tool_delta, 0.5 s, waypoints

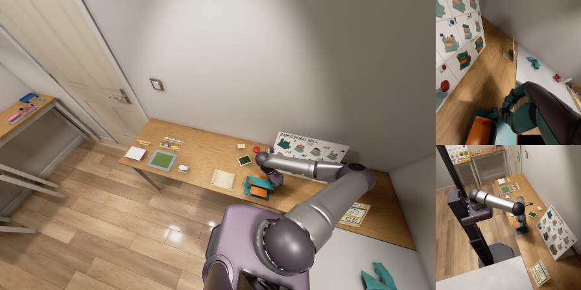R 336 881 321, 0 100 1, 87 0 -49, 8, tips 10 38 122, 24 58 124, 7 64 125, -10 42 56, -22 42 51. Base. Camera 1820, 0 83 55, 100 0 0

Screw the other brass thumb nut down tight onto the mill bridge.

R499500504500499530492t508524489i497489496m499484493r500500500l500500500 B500500500
